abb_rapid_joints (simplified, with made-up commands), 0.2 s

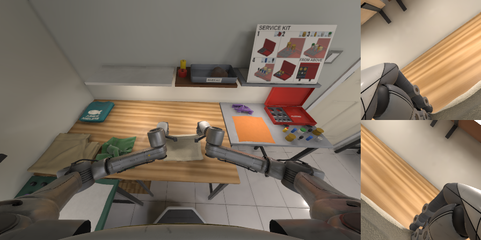R joints 28 39 -63 109 -3 -64 71, 601 -129 80, 19 3 -98, 97 14 19, 0, tips 17 44 135, 27 58 137, 6 55 136, -11 51 132. L joints 29 32 -63 108 -7 -75 77, 595 93 82, 19 0 -98, -98 0 -19, 0, tips 17 -42 134, 27 -54 136, 8 -53 136, -11 -52 131. Torso joints 819. Base. Head 0 48. Camera 134 -1 736, 67 0 -75, 0 -100 0
T_ROB_R: MoveAbsJ [28.1,39.4,-62.5,109.3,-2.7,-63.7,71.4], v10, fine, tool0;
T_ROB_R: g_MoveTo 0.0;
T_ROB_R: Set_thumb [17.4,44.0,134.8];
T_ROB_R: Set_index [26.9,57.8,136.8];
T_ROB_R: Set_middle [5.8,55.2,136.4];
T_ROB_R: Set_ring [-11.1,51.2,131.7];
T_ROB_L: MoveAbsJ [28.9,31.7,-63.4,107.8,-7.2,-75.4,77.1], v10, fine, tool0;
T_ROB_L: g_MoveTo 0.0;
T_ROB_L: Set_thumb [17.2,-42.2,134.3];
T_ROB_L: Set_index [26.5,-54.0,135.7];
T_ROB_L: Set_middle [7.6,-53.4,135.5];
T_ROB_L: Set_ring [-11.4,-51.6,131.4];
Set_torso [819.4];
Set_base [0.0,0.0,0.0];
Set_head [-0.1,48.1];

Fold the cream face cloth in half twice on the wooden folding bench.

T_ROB_R: MoveAbsJ [25.7,39.8,-63.3,110.6,-8.2,-63.1,73.6], v80, fine, tool0;
T_ROB_R: Set_thumb [23.8,88.8,108.5];
T_ROB_R: Set_index [18.1,28.9,121.8];
T_ROB_R: Set_middle [5.4,40.2,128.0];
T_ROB_L: MoveAbsJ [26.6,32.0,-64.6,109.0,-12.2,-75.2,78.8], v80, fine, tool0;
T_ROB_L: g_MoveTo 0.1;
T_ROB_L: Set_thumb [23.1,-85.7,109.3];
T_ROB_L: Set_index [17.2,-27.3,121.5];
T_ROB_L: Set_middle [5.2,-39.7,127.9];
T_ROB_L: Set_ring [-11.4,-52.2,131.3];
